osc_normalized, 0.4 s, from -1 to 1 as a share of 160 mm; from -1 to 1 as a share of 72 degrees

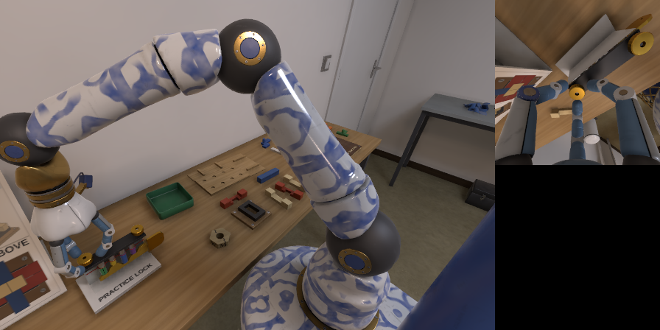R 399 365 109, -1 -1 -100, -89 -45 1, 34, tips 0 -25 147, 22 13 147, -22 12 147. Base. Camera -22 335 529, 63 -56 -54, -64 -77 5

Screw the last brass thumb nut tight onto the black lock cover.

[0.001, 0.001, 0.004, 0.005, -0.004, 0.020, 0.56, 0.000, 0.018, 0.000, -0.013, -0.009, 0.000, 0.017, -0.004, 0.000, 0.000, 0.000, 0.000]
